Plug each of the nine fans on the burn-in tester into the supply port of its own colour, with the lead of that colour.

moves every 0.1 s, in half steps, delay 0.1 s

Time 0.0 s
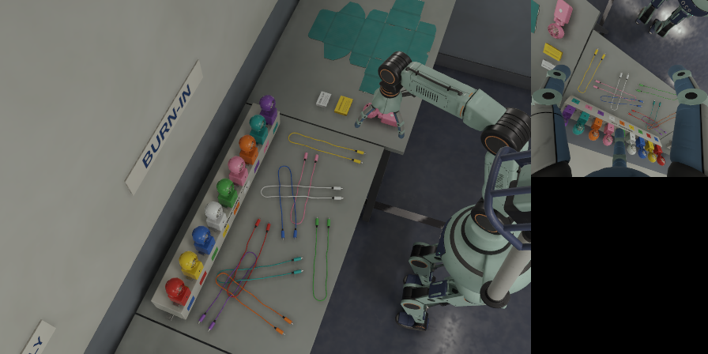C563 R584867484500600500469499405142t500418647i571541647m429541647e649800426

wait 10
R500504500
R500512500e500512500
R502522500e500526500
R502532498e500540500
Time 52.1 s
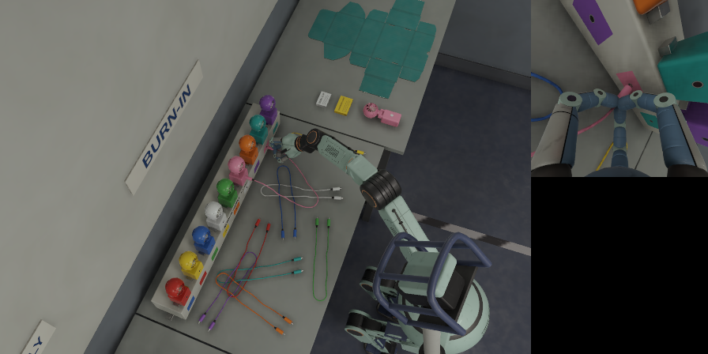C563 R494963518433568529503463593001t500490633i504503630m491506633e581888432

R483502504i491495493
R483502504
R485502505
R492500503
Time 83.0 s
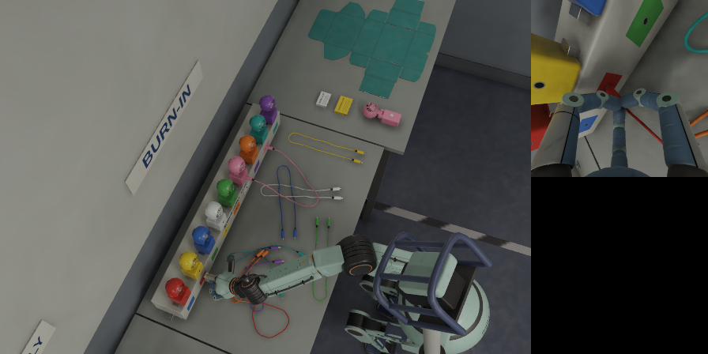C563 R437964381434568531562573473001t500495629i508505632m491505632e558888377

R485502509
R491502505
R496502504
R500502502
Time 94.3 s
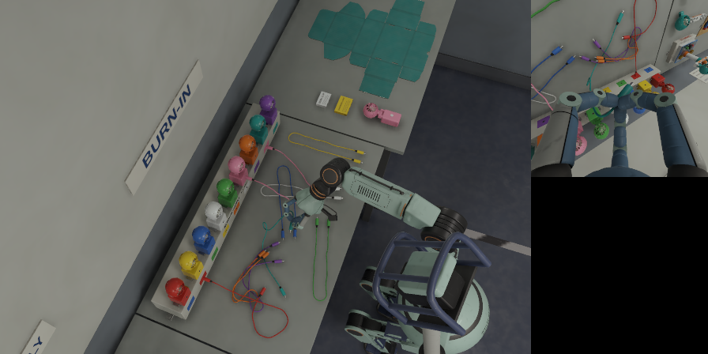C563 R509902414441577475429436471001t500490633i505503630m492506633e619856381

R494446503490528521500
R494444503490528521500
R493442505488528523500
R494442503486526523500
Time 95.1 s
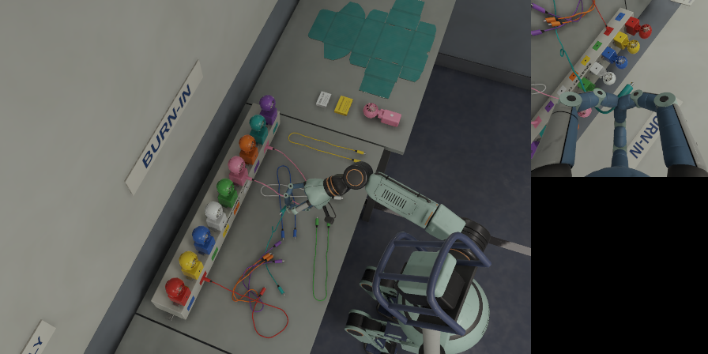C563 R506877416415552490447415509001t500490633i505503630m492506633e631856373

R491436505481522524500i492496494m512492490
R491434505481520524500t500511493i491495493m513491489
R492434503481518524500
R492432503479516526500i490495493
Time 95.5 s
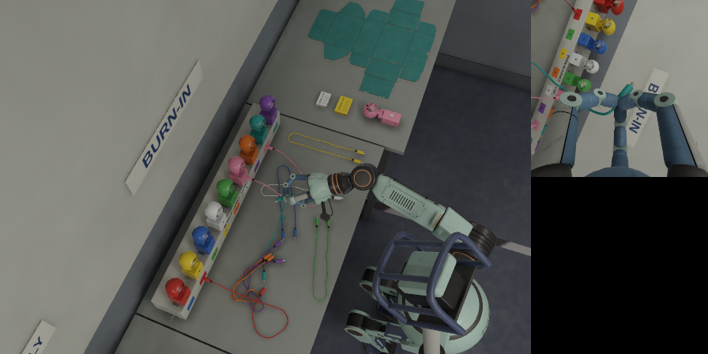C563 R504863417406535498466411529001t500490633i505503630m492506633e634856371

R492430503477514526500m514491488
R491426505477514526500
R491426505477512526500
R492422503477510528500
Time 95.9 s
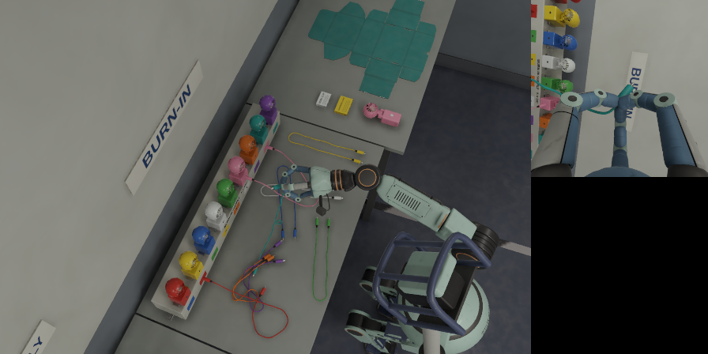C563 R501844419401515505489413549001t500491633i505503631m492506634e635856371

R492418503477510528500
R492412503477508528500
R492408503477506528500
R491406505479506530500
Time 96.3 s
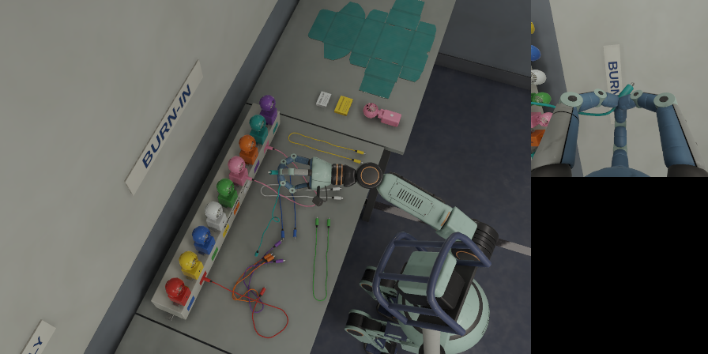C563 R500827420400499510507422562001t500491633i505503631m492506634e634856374

R494402503481504530500
R494398501485502529500
R494398501491500527500
R494396501499500526500
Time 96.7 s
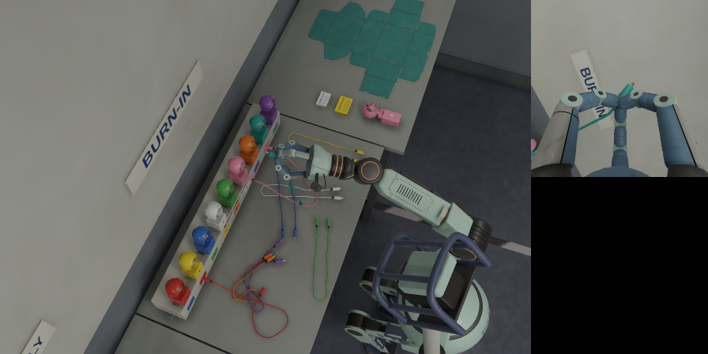C563 R498803421403478513525435572001t500491633i505503631m492506634e629855378

R496398502508500523500
R496408500510500519500
R498428500510500517500
R500458500
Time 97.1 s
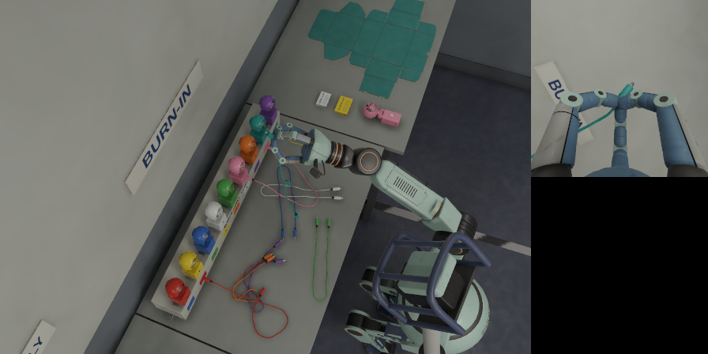C563 R497783421408463512534435568001t500491633i505503631m492506634e620856383

hold
hold
hold
hold
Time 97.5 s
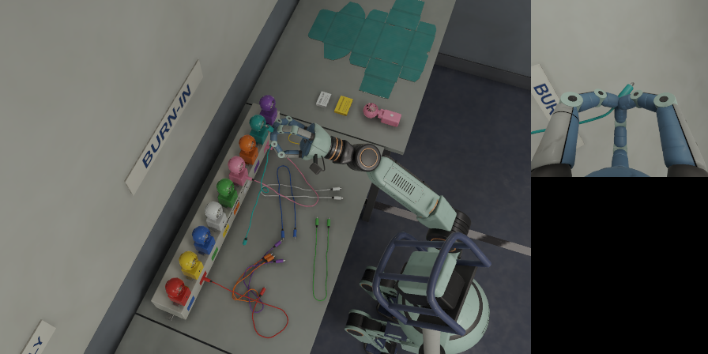C563 R498781421408462511535435567001t500491633i505503631m492506634e619856383

hold
hold
hold
hold
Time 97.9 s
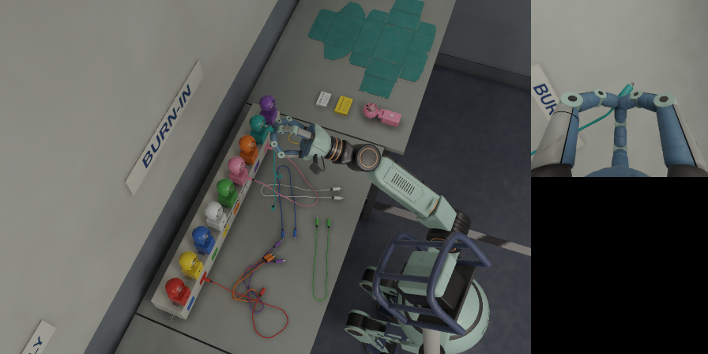C563 R498781421408462511535435567001t500491633i505503631m492506634e619856383

hold
hold
hold
hold
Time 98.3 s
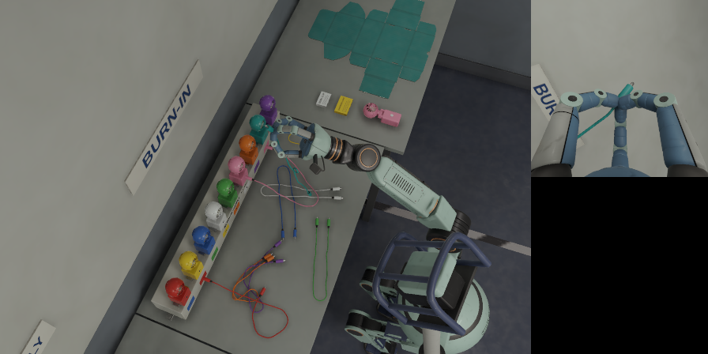C563 R498781421408462511535435567000t500491633i505503631m492506634e619856383

hold
hold
hold
hold
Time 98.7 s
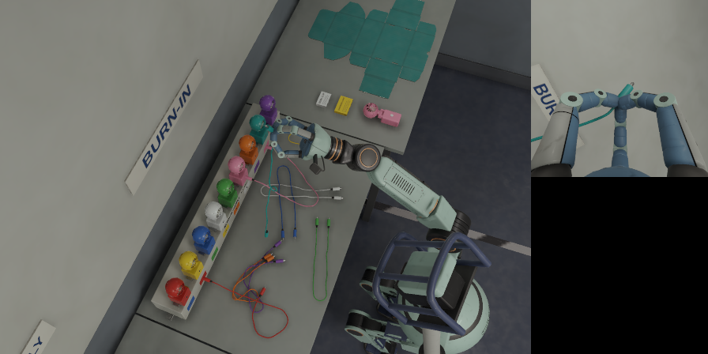C563 R498781421408462511535435567000t500491633i505503631m492506634e619856383

hold
hold
hold
hold
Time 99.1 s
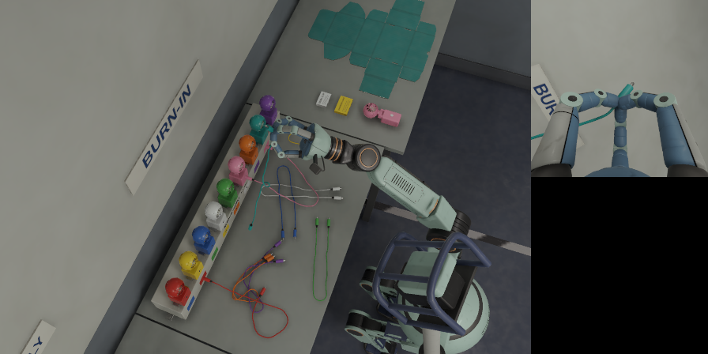C563 R498781421408462511535435567000t500491633i505503631m492506634e619856383

hold
hold
hold
hold
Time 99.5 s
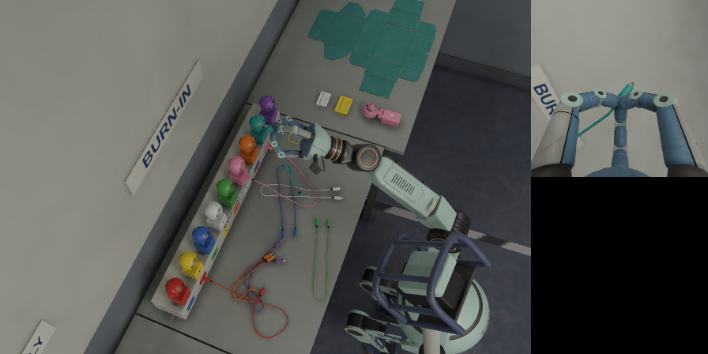C563 R498781421408462511535435567000t500491633i505503631m492506634e619856383

hold
hold
hold
hold
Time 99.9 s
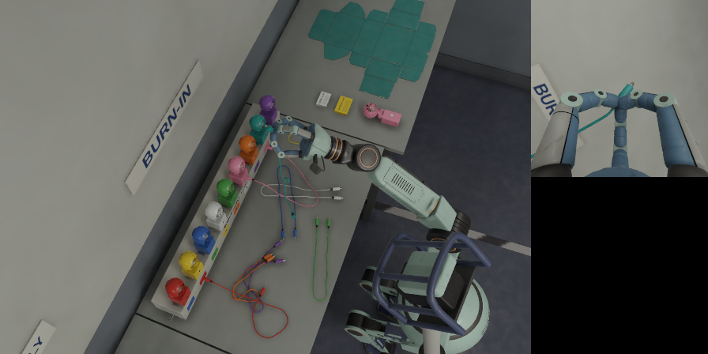C563 R498781421408462511535435567000t500491633i505503631m492506634e619856383

hold
hold
hold
hold
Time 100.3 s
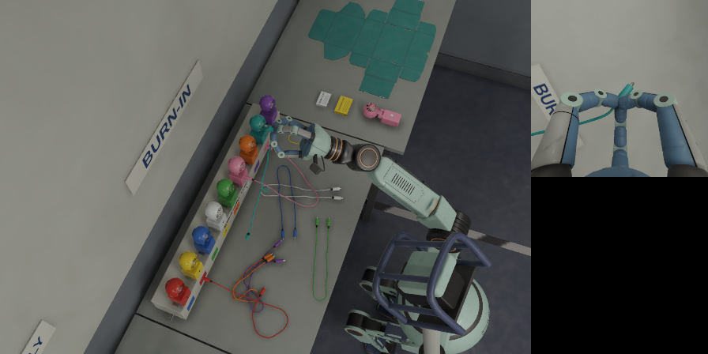C563 R498781421408462511535435567000t500491633i505503631m492506634e619856383

hold
hold
hold
hold
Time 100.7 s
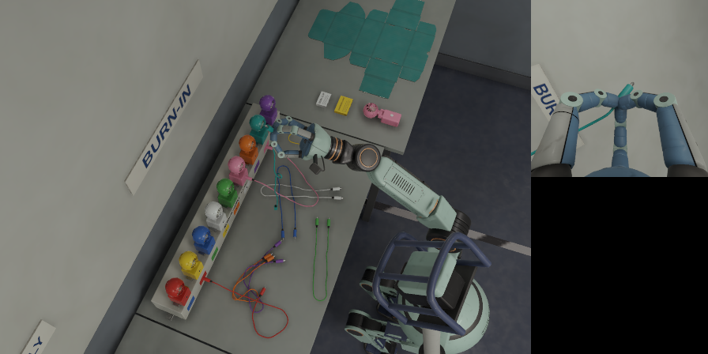C563 R498781421408462511535435567000t500491633i505503631m492506634e619856383

hold
hold
hold
hold
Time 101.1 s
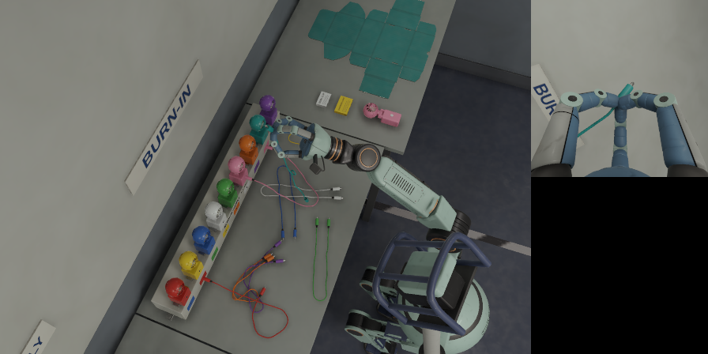C563 R498781421408462511535435567000t500491633i505503631m492506634e619856383

hold
hold
hold
hold
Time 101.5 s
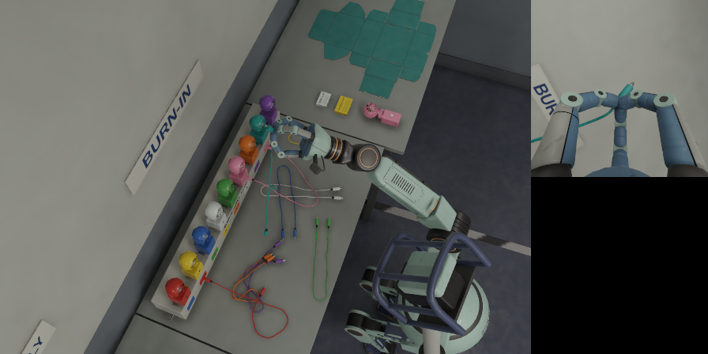C563 R498781421408462511535435567000t500491633i505503631m492506634e619856383

hold
hold
hold
hold
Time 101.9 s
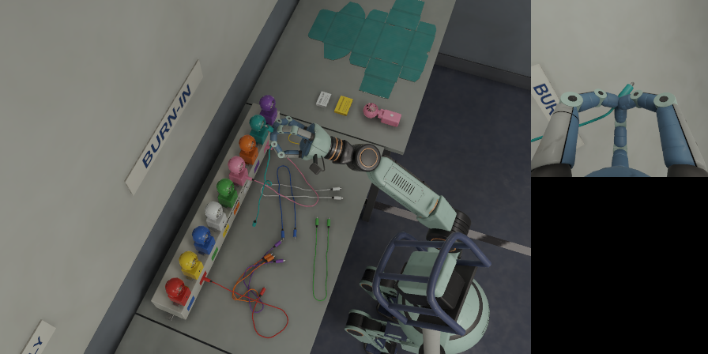C563 R498781421408462511535435567000t500491633i505503631m492506634e619856383

hold
hold
hold
hold
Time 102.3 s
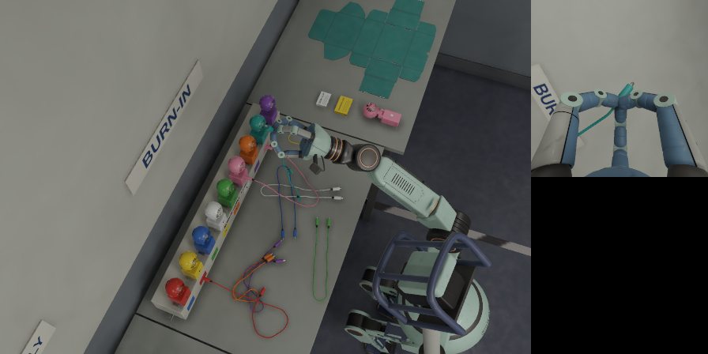C563 R498781421408462511535435567000t500491633i505503631m492506634e619856383

hold
hold
hold
hold
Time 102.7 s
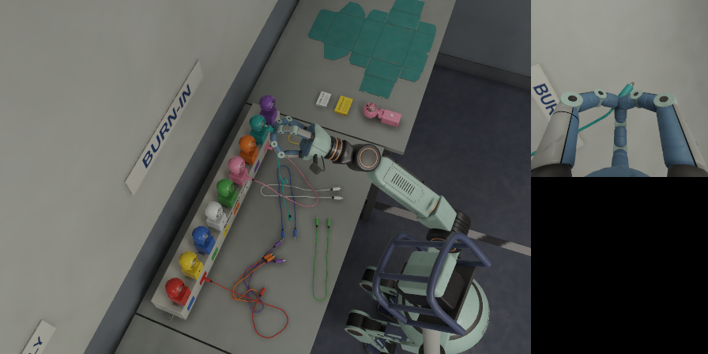C563 R498781421408462511535435567000t500491633i505503631m492506634e619856383

hold
hold
hold
hold
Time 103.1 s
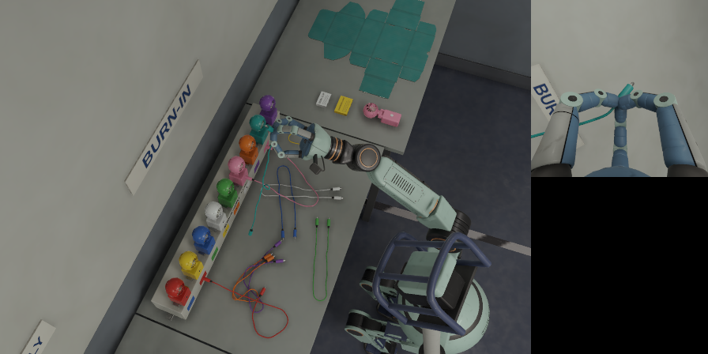C563 R498781421408462511535435567000t500491633i505503631m492506634e619856383

hold
hold
hold
hold
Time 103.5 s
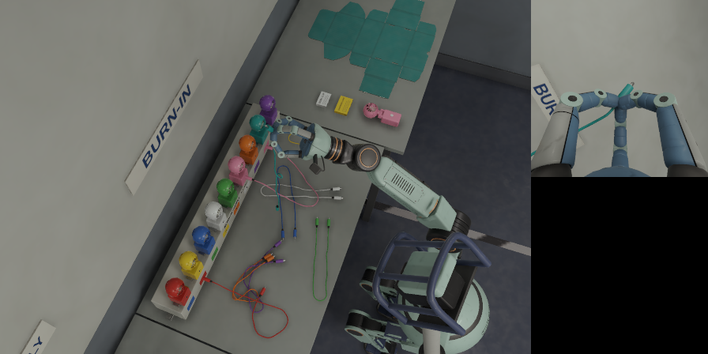C563 R498781421408462511535435567000t500491633i505503631m493506634e619856383

hold
hold
hold
hold
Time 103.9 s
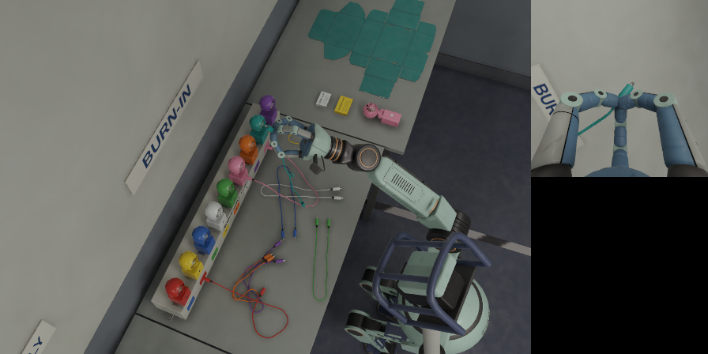C563 R498781421408462511535435567000t500491633i505503631m493506634e619856383

hold
hold
hold
hold
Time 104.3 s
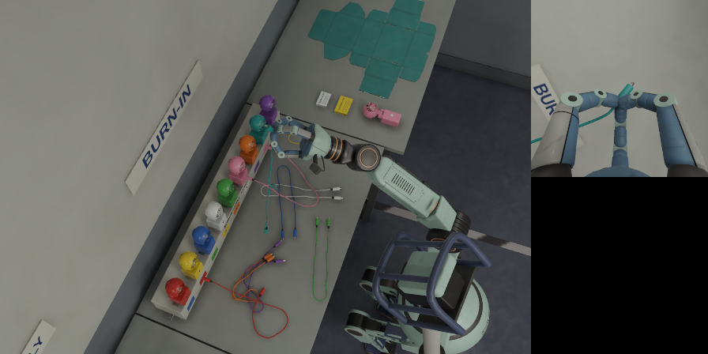C563 R498781421408462511535435567000t500491633i505503631m493506634e619856383

hold
hold
hold
hold
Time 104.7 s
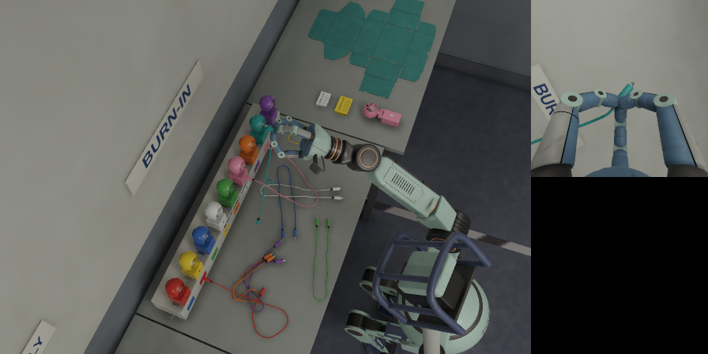C563 R498781421408462511535435567000t500491633i505503631m493506634e619856383

hold
hold
hold
hold
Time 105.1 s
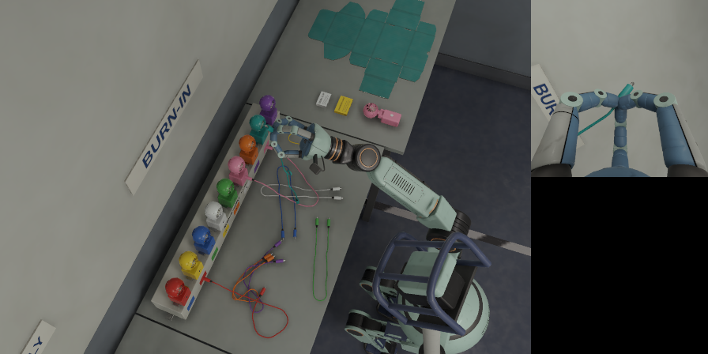C563 R498781421408462511535435567000t500491633i505503631m493506634e619856383

hold
hold
hold
hold
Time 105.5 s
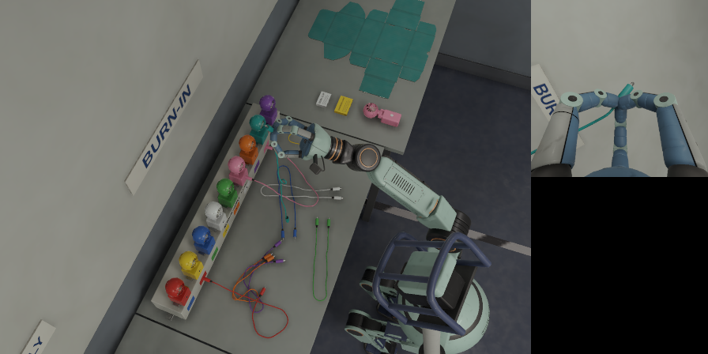C563 R498781421408462511535435567000t500491633i505503631m493506634e619856383

hold
hold
hold
R508508519502506496500
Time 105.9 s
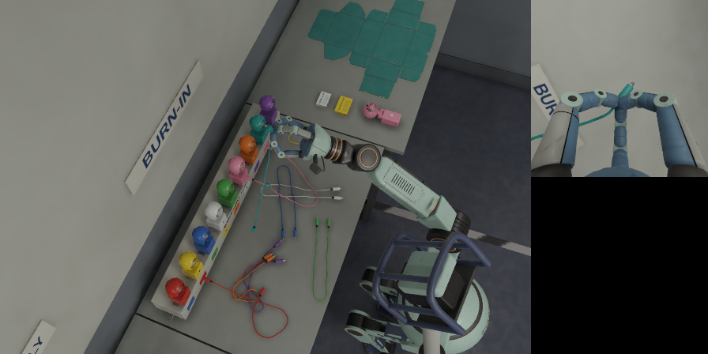C563 R498781421408462511535435567000t500491633i505503631m493506634e619856383

R516516538503514492500
R521520546503516492500
R522522544503516490500
R520524544505516490500t500508494i493496495m510492491
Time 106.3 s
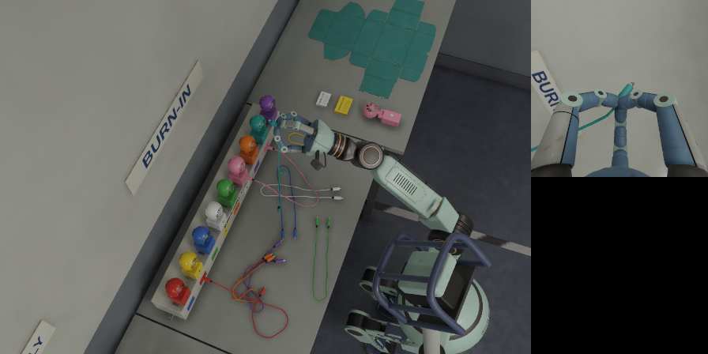C563 R501785429408466519538432563000t500491633i505503631m493506634e621856380

R520522544505516490500m511492491
R521522546503516490500
R519520548503516488500
R507512549503514490500
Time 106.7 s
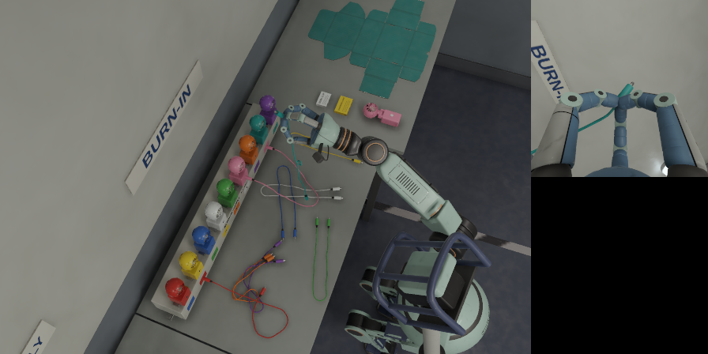C563 R506790439408472528540427556000t500491633i505503631m493506634e621856378

R497508552503514492500
R499512552503514492500
R513516548503514490500
R522520544501514488500
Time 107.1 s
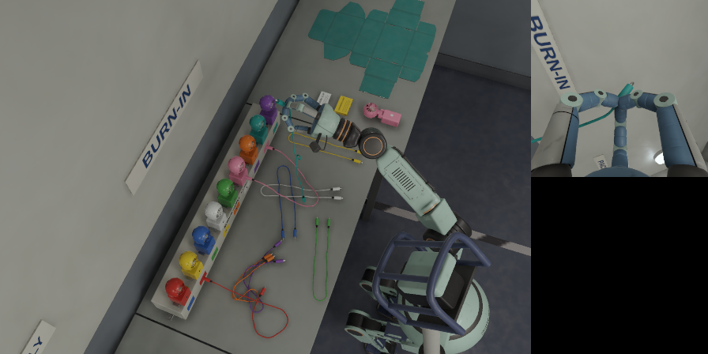C563 R507793452410478538540423549001t500491633i505503631m493506634e617856380

R524520543501516488500
R524522545501516488500
R524524543499514488500
R526526541499514488500m510492491
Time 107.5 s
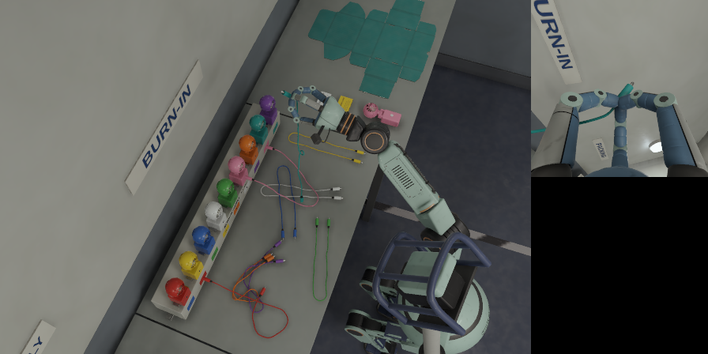C563 R511797460413485546538419545001t500491633i505503631m493506634e616856379

R528524539497516490500
R530524537497516490500
R528524537497514488500t500509494i492496494m512491490
R526524541497514488500t500508494i493496495m510492491
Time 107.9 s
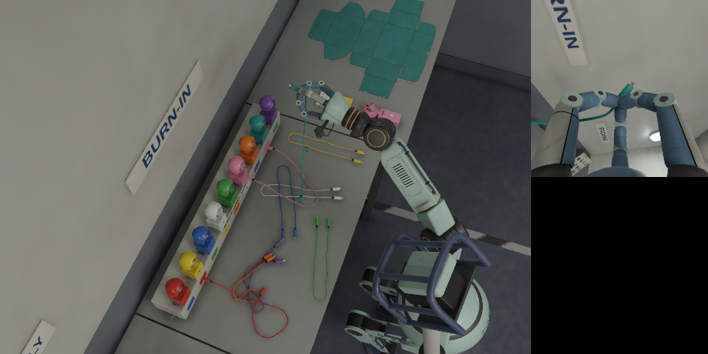C563 R518803470418494557535416542000t500491633i505503631m493506634e615856378

R524524545497514490500
R524522545497514490500
R522520544497514490500
R519522546497514492500
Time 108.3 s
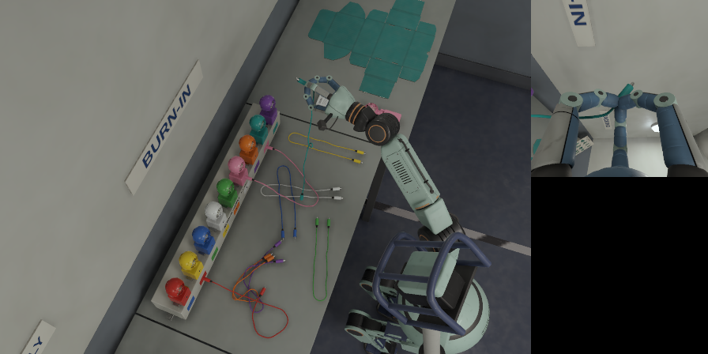C563 R524808480424502565532414540001t500491633i505503631m492506634e613857380

R519522548497514492500
R521520546497512492500
R520520544495512493500
R519522546497512494500
